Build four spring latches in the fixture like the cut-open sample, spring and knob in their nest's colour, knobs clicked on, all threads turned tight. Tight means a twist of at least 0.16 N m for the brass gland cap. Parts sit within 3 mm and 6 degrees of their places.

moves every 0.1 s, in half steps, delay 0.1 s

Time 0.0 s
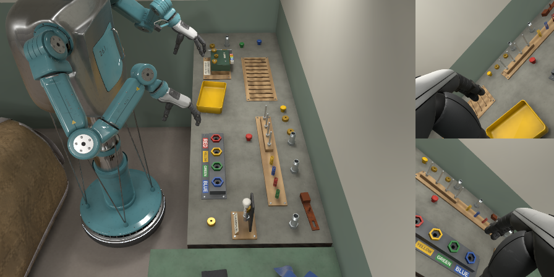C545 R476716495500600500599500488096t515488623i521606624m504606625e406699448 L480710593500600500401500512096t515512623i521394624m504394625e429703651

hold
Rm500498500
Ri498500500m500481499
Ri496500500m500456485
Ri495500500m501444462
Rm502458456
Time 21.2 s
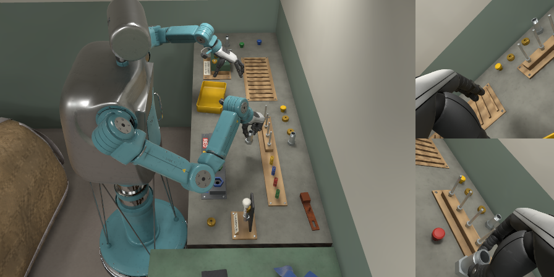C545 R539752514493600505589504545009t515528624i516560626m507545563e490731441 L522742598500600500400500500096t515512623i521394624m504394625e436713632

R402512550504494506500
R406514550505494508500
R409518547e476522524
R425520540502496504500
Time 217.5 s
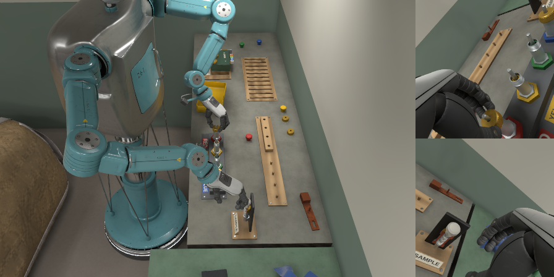C545 R515733419500600500597500474042t515518624i524575626m507576625e426660404 L507759531500600499411500545022t515472624i524435625m506436625e514667593

L500500500500498500500t500492498i499504499m500504499
L500500500500494500500t501500500i500500501m500501500
L500500500500488500500t500501500i500499500m500499500
L500500500500480500500t500501500i500498500m500498500
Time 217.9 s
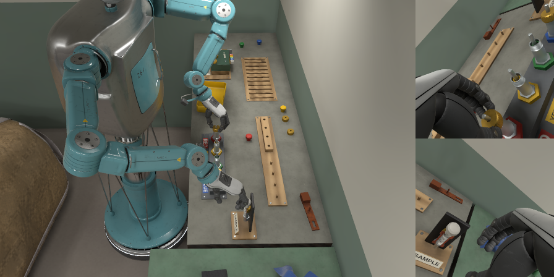C545 R515733419500600500597500474042t515518624i524575626m507576625e426660404 L508759531500600498409500541025t516474624i524434626m506435625e514667592

L500500500502464500500t500501500m500497500
L500500500502444500500t500502500i500497500m500497500
L500500498500418500500
L500502498500398500500t500502500
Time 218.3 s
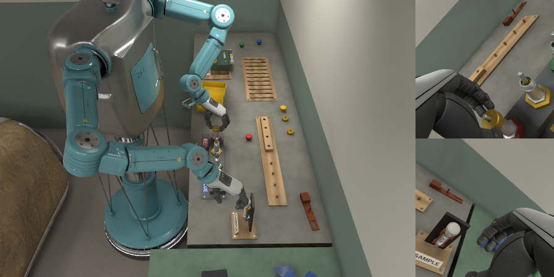C545 R515733419500600500597500474042t515518624i524575626m507576625e426660404 L508759531500600499401500512029t515476624i524432625m506432625e513671589

L498502500502388500500
L498502500502386502500t500499500m500499500
L498502500502386502500t500499500i500499500e472540452
L498502500502390500500m500499500e480514451
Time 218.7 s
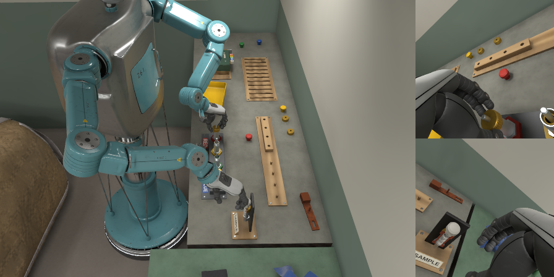C545 R515733419500600500597500474042t515518624i524575626m507576625e426660404 L507760531499600499422499437031t515477624i524431626m506431625e508683580

L498500500502406500500m500499500e490490455
L500498500500428500500e497484468
L502498500500460500500t500501500
hold
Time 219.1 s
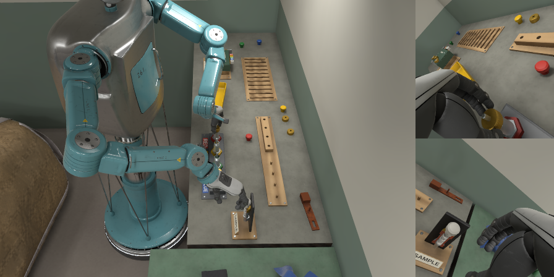C545 R515733419500600500597500474042t515518624i524575626m507576625e426660404 L507760531500600500473500404031t515476624i524430626m507430625e505684571

hold
hold
L500500498500502498500t500495500i499506500m500505500
L500500496500504498500
L500500496500506500500i500506500m500505500
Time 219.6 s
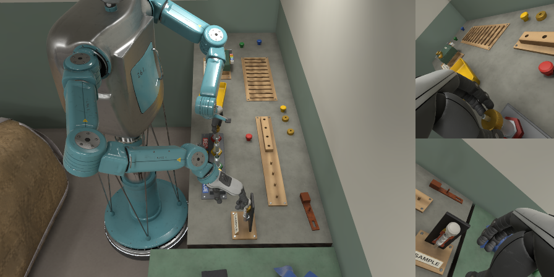C545 R515733419500600500597500474042t515518624i524575626m507576625e426660404 L507760531500600500475500403031t515476624i524431626m507430625e505684570

L500500498500510500500t500501500i500501500m500505500
L500502500500530500500t500495499i500504499m500502499
L500502500500556500500t501488497i499507498m500504498
L502502498498584500500t501483495i499509497m500505497
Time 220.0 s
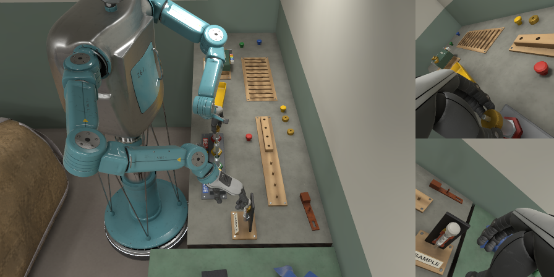C545 R515733419500600500597500474042t515518624i524575626m507576625e426660404 L507760530500600500460500409024t516474624i524434626m506435625e506682570

L502502500498604500500
L502502502500616500500i498509497m500506498e523462534
L500502502500618500500e521480561
L500502500500618500500e517496585
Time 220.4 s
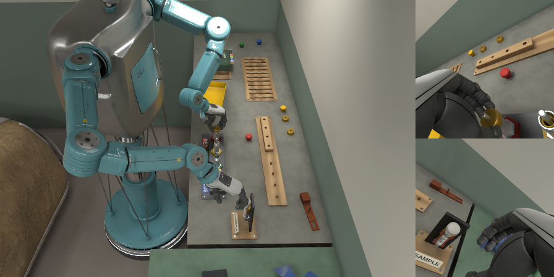C545 R515733419500600500597500474042t515518624i524575626m507576625e426660404 L508760530500600500413500451022t516472624i524435625m507435624e509676575

L502502500500614500500e515486585
L502500500500596500500
L500500500500574500500
L500500498500542500500
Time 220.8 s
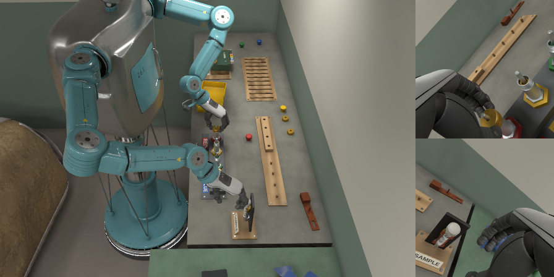C545 R515733419500600500597500474042t515518624i524575626m507576625e426660404 L507760530500600500404500528022t516472624i524435625m507436625e513671590

hold
hold
L502502500
hold
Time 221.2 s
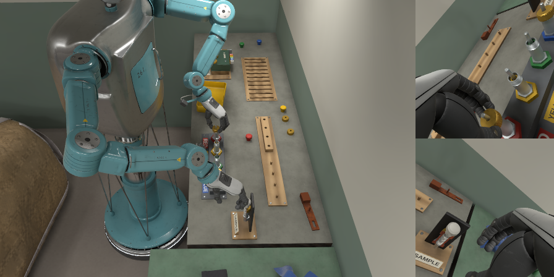C545 R515733419500600500597500474042t515518624i524575626m507576625e426660404 L507760530500600500411500545022t516472624i524435625m507436625e514668593

Lt500492498i499505499m500503499
L500500500500496500500t501500500i500500501m500501500
L500500500500492500500t500501500i500499500m500499500
L500502498500486500500t500501500i500498500m500498500
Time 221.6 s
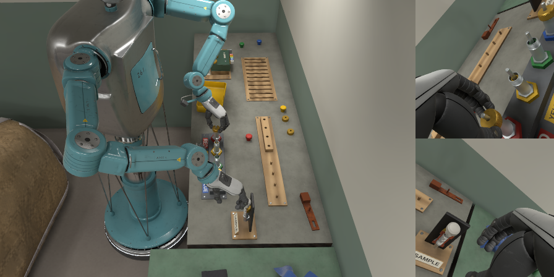C545 R515733419500600500597500474042t515518624i524575626m507576625e426660404 L507760530500600500410500544023t516473624i524434626m507436625e514669593

L500502498498472500500t500502500i500498499m500497500
L500500500500454500500
L500500502500430500500
L500500500500406500500i500499500
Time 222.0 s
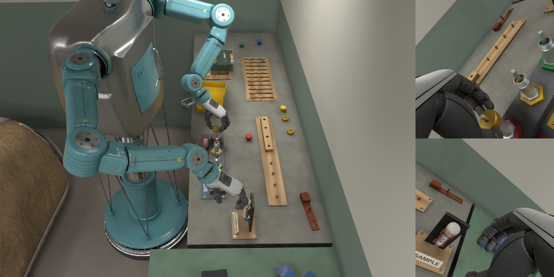C545 R515733419500600500597500474042t515518624i524575626m507576625e426660404 L508760530500600500403500525029t516476624i524432625m507433625e513672590

L500500500500392500500i500498500m500498500
L498498500502386500500
L498500502502386500500e472544450
L498500502502386500500t499500500m500499500e480518447
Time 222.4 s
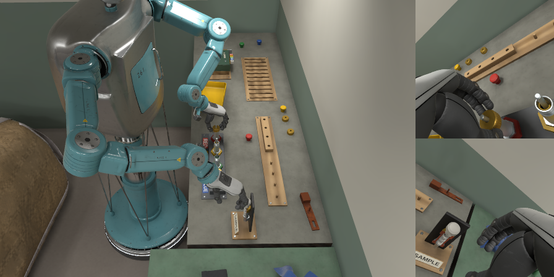C545 R515733419500600500597500474042t515518624i524575626m507576625e426660404 L508760530500600499411499454030t516476624i524431625m507431625e508684581

L500498502500398500500e490490449
L500498500500418500500e497482460
L500500500500444500500t500501500e498486476
L500500500500474500500
